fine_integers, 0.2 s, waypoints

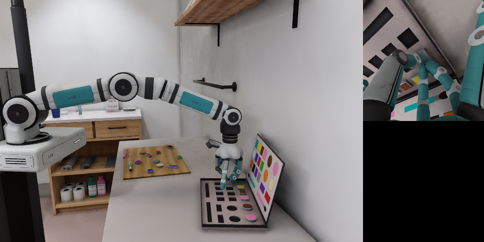R 780 157 37, 0 0 -100, 100 6 0, 7, tips 0 -11 146, 108 -35 133, 7 9 146, -7 9 146, -110 -36 132. Base. Camera 717 -851 474, -12 97 -20, 99 12 -2
77960,15684,3715,-21533,-22847,57,741,0,-1127,14555,10848,-3495,13327,723,944,14592,-738,942,14586,-10965,-3582,13163,0,0,0

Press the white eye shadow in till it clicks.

77996,15717,2996,-21534,-22844,59,490,0,-940,14523,11048,-3595,13127,621,841,14573,-663,907,14652,-10865,-3482,13363,0,0,-1
